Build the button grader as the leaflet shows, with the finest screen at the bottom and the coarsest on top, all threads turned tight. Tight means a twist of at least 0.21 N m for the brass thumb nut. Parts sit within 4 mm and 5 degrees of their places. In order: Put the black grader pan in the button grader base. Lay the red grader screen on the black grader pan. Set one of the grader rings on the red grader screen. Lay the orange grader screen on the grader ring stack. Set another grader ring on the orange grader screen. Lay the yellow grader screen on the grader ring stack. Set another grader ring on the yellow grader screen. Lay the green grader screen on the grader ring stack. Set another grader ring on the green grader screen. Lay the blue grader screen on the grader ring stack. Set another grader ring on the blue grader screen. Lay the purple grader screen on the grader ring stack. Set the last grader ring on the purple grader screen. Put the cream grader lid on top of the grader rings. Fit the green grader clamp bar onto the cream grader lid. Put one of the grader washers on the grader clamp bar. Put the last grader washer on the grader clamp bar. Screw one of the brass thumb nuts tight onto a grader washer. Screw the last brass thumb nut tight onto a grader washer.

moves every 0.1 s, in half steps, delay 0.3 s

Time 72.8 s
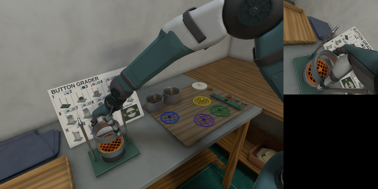C531 R450612369500600500413500549096t515485622i521608622m504607625e542509322

hold
hold
hold
R502500499t499517504
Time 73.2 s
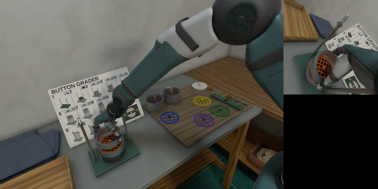C531 R450617369500600500413500549096t515485622i521608622m504607625e539512324

R502506499
R500510500
R501510502
R501510502
R502510499
R500510500
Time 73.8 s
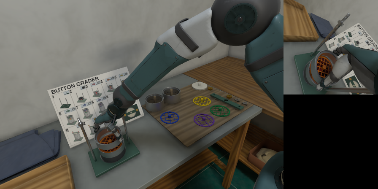C531 R450618369500600500413500549096t515485622i521608622m504607625e538512324

R500510500
R500510500
R500510500
R500508500
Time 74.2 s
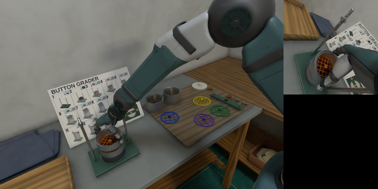C531 R450621369500600500413500549096t515484622i521608622m504607625e537513325

hold
hold
hold
Rt500509503i500494502m500495501
